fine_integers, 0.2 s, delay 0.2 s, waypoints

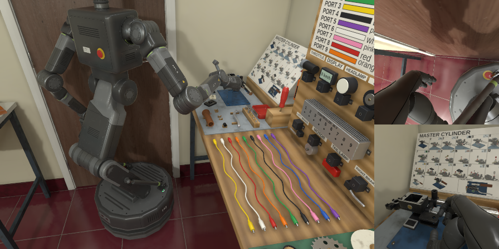R 482 -420 905, 56 34 -76, 68 -71 18, 17, tips 17 24 107, 17 70 108, 7 44 74, -10 40 66, -21 39 59. L -70 258 531, -11 -55 -83, 5 -84 54, 96, tips 15 12 123, 21 -106 124, 4 -106 125, -13 -107 122, -28 -104 102. Base. Camera -747 -974 1484, 69 49 -54, 58 -82 0
48231,-41966,90484,-26125,-11580,-10547,1736,1705,2430,10667,1705,6978,10751,658,4353,7438,-965,3997,6580,-2116,3886,5937,-7022,25750,53138,25585,253,-1586,9600,1505,1201,12308,2108,-10571,12422,399,-10625,12529,-1252,-10688,12155,-2813,-10440,10220,0,0,0

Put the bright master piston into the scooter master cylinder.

48744,-41449,90434,-26191,-11643,-10635,1742,1688,2364,10685,1706,6988,10758,660,4359,7364,-966,3998,6592,-2065,3896,5860,-7018,25741,53137,25584,254,-1585,9600,1505,1201,12308,2108,-10565,12424,400,-10618,12530,-1252,-10691,12154,-2813,-10436,10222,28,-6,4
